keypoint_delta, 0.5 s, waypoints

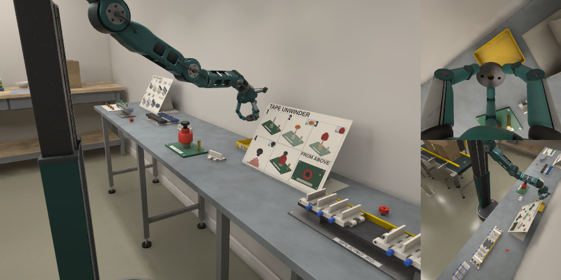R 205 336 1484, 26 94 23, -49 33 -80, 51, tips 0 -33 152, 28 16 151, -31 18 152. Base. Camera 517, 0 30 95, 100 0 0

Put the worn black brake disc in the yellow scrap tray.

R507505502491505488505495511t500521492i476486489m526481488 B531500500
